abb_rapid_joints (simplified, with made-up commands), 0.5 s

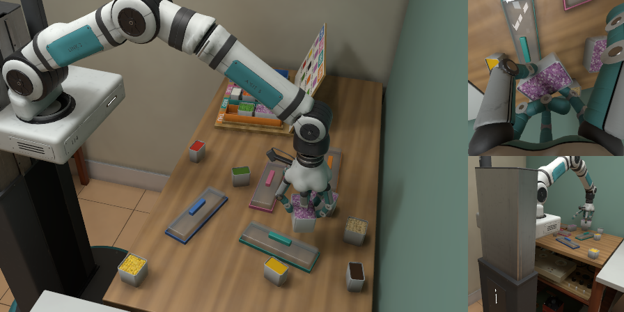R joints 0 52 70 1 55 -19, 740 2 132, 5 2 -100, 95 32 5, 50, tips 0 -36 147, 110 -36 130, 18 26 147, -18 26 147, 20 7 94. Torso joints 770. Base. Camera 806 -822 954, -22 74 -64, 95 30 2
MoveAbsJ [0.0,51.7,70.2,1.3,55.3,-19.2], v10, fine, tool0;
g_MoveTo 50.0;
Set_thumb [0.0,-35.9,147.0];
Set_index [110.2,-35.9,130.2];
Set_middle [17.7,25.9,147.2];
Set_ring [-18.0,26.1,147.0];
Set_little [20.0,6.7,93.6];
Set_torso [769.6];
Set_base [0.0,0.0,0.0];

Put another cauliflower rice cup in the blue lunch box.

MoveAbsJ [0.2,51.7,70.1,1.3,55.4,-19.4], v300, fine, tool0;
g_MoveTo 35.5;
Set_thumb [0.0,-22.8,142.2];
Set_index [112.3,-36.8,128.4];
Set_middle [12.3,16.0,143.1];
Set_ring [-11.7,15.9,142.4];
Set_little [20.0,6.8,93.3];
Set_base [-5.1,112.2,0.1];
